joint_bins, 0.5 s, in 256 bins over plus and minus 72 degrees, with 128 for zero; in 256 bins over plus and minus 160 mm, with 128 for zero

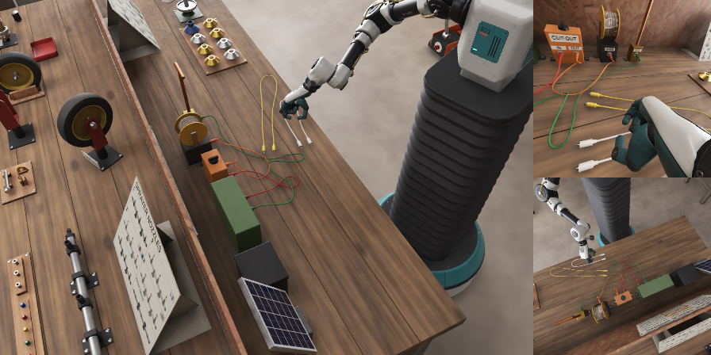R joints -25 52 104 17 -50 94, 372 -493 71, 26 27 -93, 51 -86 -10, 11, tips 17 29 107, 17 65 108, 7 44 74, -10 40 66, -21 40 59. Torso joints 453. Base. Camera 1308 391 1313, -42 -48 -78, -71 70 -5

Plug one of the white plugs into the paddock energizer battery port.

117 130 124 138 164 93 29 128 128 128 128 128 128 128 128 128 128 128 128 128 128 128 128 128 128 128
